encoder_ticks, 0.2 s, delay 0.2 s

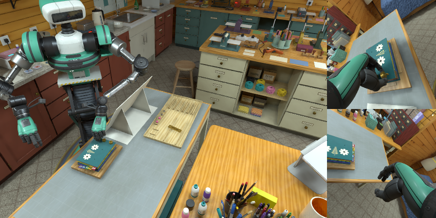R joints 25 47 -25 110 41 -66 18, 520 -234 187, 8 1 -100, 96 26 8, 29, tips 15 25 124, 23 69 125, 6 69 125, -10 41 66, -22 39 60. L joints 66 40 -94 102 33 -49 56, 475 53 79, 1 1 -100, -90 44 -1, 7, tips 15 -31 124, 16 -61 125, 7 -43 67, -10 -40 59, -21 -40 54. Torso joints 353. Base. Camera 1424 107 977, -74 27 -61, 33 94 1
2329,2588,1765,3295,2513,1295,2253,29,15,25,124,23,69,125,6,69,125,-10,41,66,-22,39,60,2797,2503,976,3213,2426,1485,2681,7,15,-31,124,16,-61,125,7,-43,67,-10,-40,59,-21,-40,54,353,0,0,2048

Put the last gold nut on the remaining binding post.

2328,2588,1765,3295,2513,1296,2253,29,15,25,124,24,69,125,6,70,125,-10,41,66,-21,39,60,2816,2467,968,3226,2378,1391,2692,0,17,-41,121,17,-51,122,7,-43,64,-10,-42,57,-21,-41,52,353,0,0,2048
